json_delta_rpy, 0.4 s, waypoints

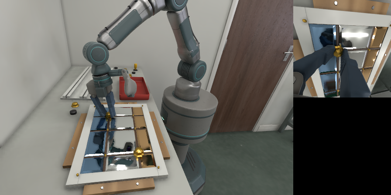R 479 272 33, -19 5 -98, -95 24 19, 22. Base. Camera 440 808 405, -17 -86 -48, -99 15 8

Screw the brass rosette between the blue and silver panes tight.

{"arm": {"position": {"x": 6.3, "y": 7.3, "z": -0.4}, "rotation": {"roll": 0.4, "pitch": 0.4, "yaw": -55.5}, "grip": 0.00}, "base": {"forward": 0.1, "left": 0.0, "turn_left": 0.0}}
